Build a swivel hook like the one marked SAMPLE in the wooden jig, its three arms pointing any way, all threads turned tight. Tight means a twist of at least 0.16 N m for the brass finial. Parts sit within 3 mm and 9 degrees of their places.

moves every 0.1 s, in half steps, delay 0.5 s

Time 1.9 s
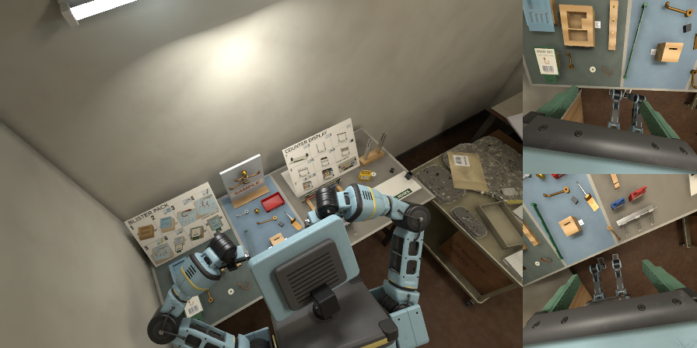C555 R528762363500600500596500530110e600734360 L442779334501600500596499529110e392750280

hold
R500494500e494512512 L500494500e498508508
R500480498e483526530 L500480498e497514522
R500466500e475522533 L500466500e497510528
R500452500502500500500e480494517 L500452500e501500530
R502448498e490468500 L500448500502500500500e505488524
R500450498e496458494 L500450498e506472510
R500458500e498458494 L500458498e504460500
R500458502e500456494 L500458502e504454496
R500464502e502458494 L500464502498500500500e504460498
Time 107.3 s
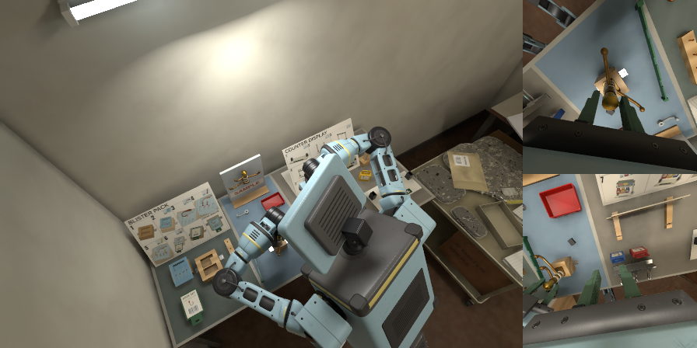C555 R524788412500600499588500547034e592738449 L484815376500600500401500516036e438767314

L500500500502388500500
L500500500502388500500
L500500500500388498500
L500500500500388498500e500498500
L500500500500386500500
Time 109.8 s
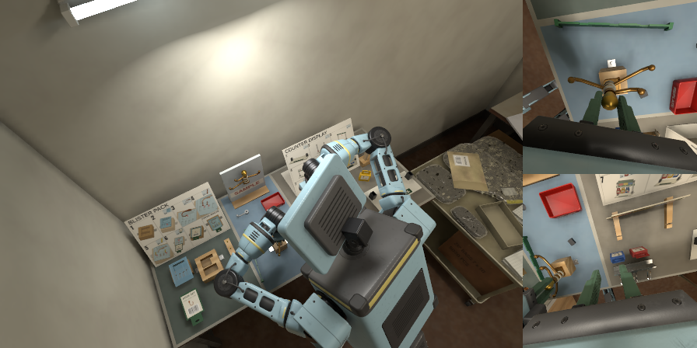C555 R524788412500600499588500547034e592738449 L485815376500600501478499597027e438770315

L500502500500606500500
L500500500500612500500
L500500500498612500500e500492500
L500500500498614500500
L500502500498614500500
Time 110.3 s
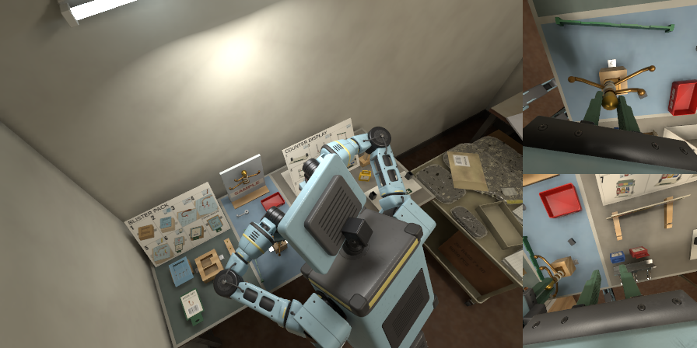C555 R524788412500600499588500547034e592738449 L485815376501600501514499599026e438770314

L500502500498614500500
L500502500498612500500e500494502
L500502500500612500500
L500502500500612500500
L500502500500614502500
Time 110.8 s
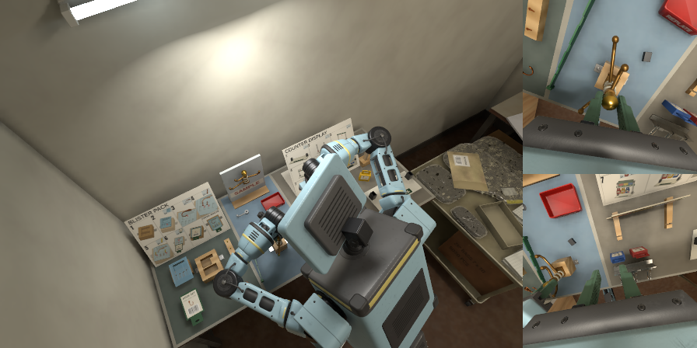C555 R524788412500600499588500547034e592738449 L485815376502600501593498538026e438770314

L502502500498612502500e500494502
L500502500498612502500
L500502500500612500500
L500502500500614500500
L500502500500614500500e502494504
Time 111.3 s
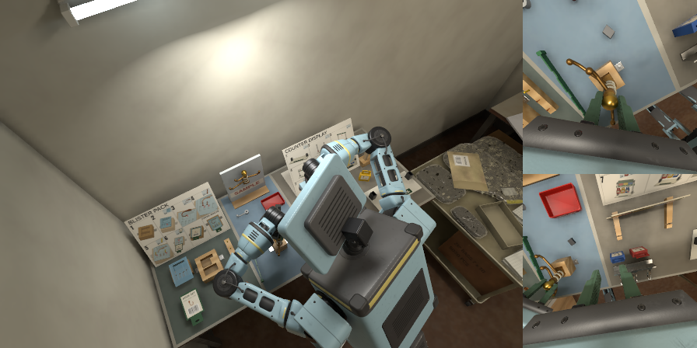C555 R524788412500600499588500547034e592738449 L485815376502600500579499439026e438769314

L500502500500612502500
L500502500500614500500
L500502500500612500500
L500500500500612500500
L502500500500612502500e500492500
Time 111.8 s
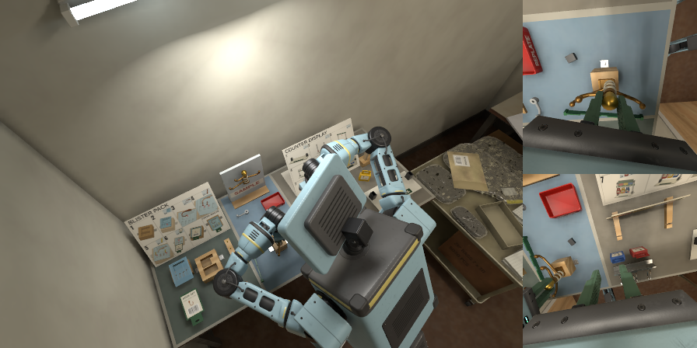C555 R524788412500600499588500547034e592738449 L484815376501600500498500400026e438768314

L502500500500612502500
L500502500498612500500
L500502500498614500500
L500502500500610500500
L500500500500574500500e498494498
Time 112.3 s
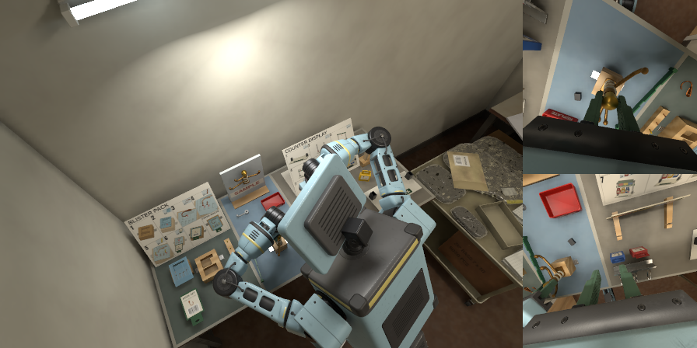C555 R524788412500600499588500547034e592738449 L484815376500600500412501452026e438767314

L500500500500530500500
hold
hold
L500500500500500500510
hold
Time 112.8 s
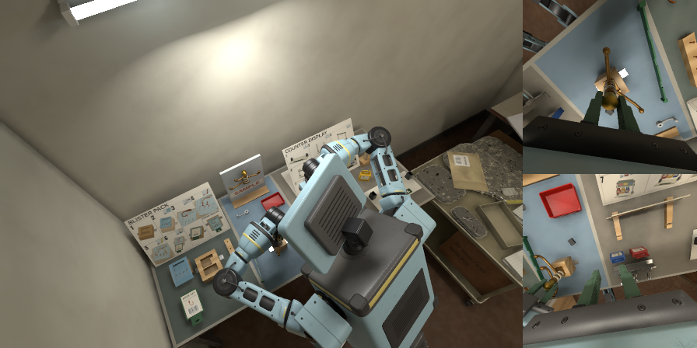C555 R524788412500600499588500547034e592738449 L485815376501600500409500542026e438767314

hold
hold
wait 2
L500500500500498500500
L500500500500462500500
L500500500502418500500
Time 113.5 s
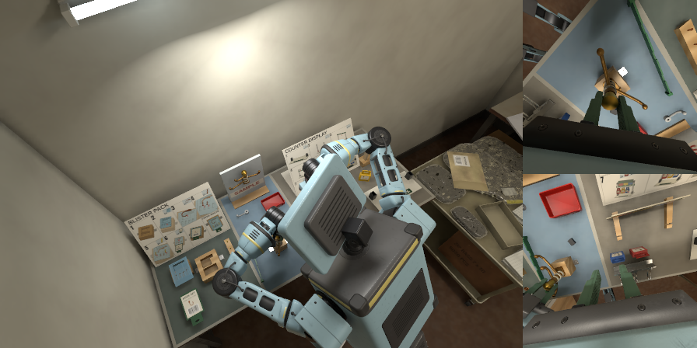C555 R524788412500600499588500547034e592738449 L485815376501600500410501544036e437767314

L500500500502394500500
L500500500500388500500e500498500
L500502500500386500500
L500500500500386500500
L500500500500386500500
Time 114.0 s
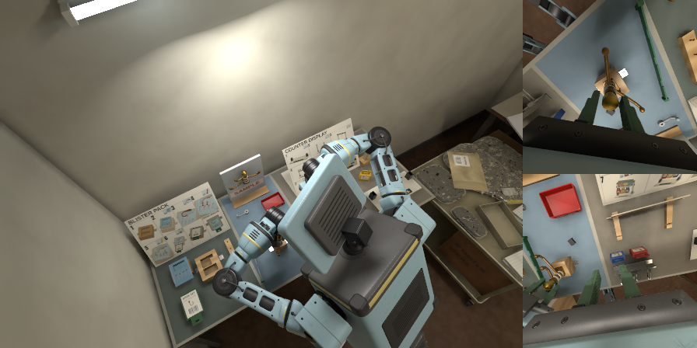C555 R524788412500600499588500547034e592738449 L485815376501600501401500516036e437767314

L500500500500388500500e500498502
L500502500502386500500
L500500500502386500500
L500498500500388500500
L500500500500388498500e502500502
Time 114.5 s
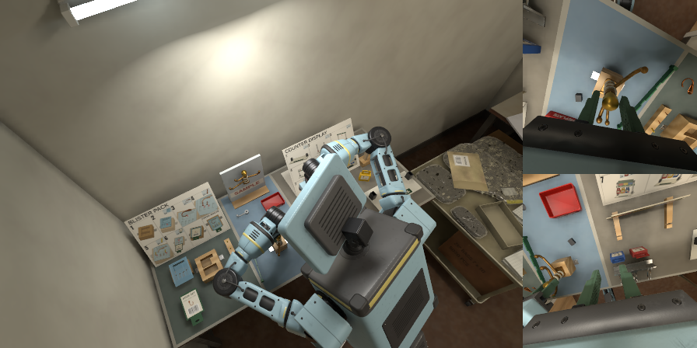C555 R524788412500600499588500547034e592738449 L485815376500600500445500417036e438768315

L500500500500386498500
L500500500500386500500
L500502500500386500500
L500500500502388500500e500500498
L500500500502388500500
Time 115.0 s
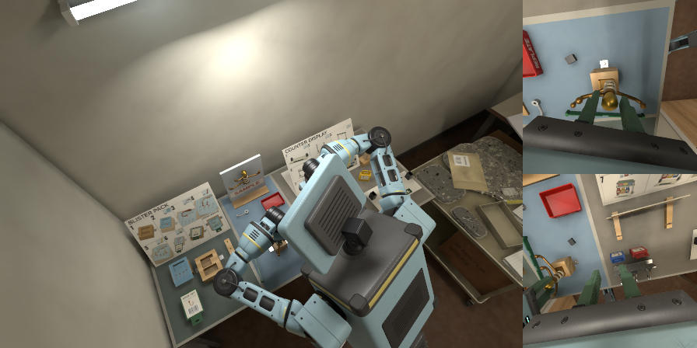C555 R524788412500600499588500547034e592738449 L485815376501600500535499406036e438768315

L500500500502386500500
L500500500500388500500e500498502
L500500500500388500500
L500500500500386500500
L500500500502386498500
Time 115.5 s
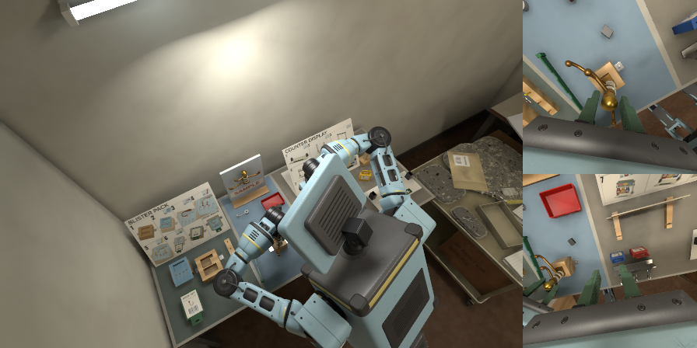C555 R524788412500600499588500547034e592738449 L485815376501600500599499484036e438769314

L500500500502388500500
L500500500500388500500e500500500
L500500500500386500500
L500500500502388500485
L500500500502424500500
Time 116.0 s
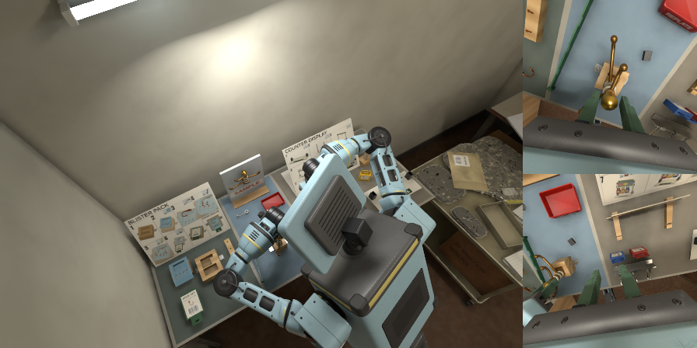C555 R524788412500600499588500547034e592738449 L485815376501600501554498584036e438770314

L500500500500470500500
L500500500500494500500
L500500500500502500500
L500500500500538500500e498492498
L500500500500582500500
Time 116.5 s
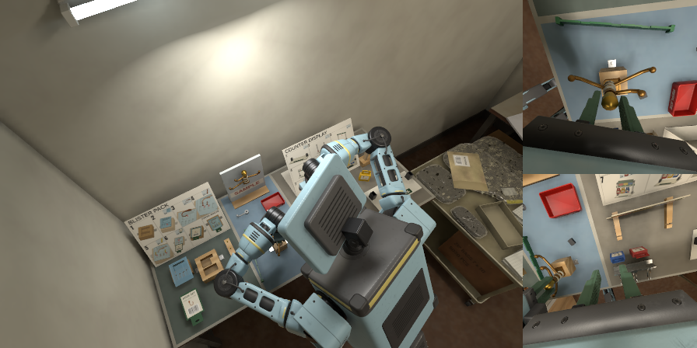C555 R524788412500600499588500547034e592738449 L485815376500600501474499597027e438771314

L500500500500608500500
L500500500498614500500
L500500500498612500500
L500500500498612500500e500490502
L502500500500612500500
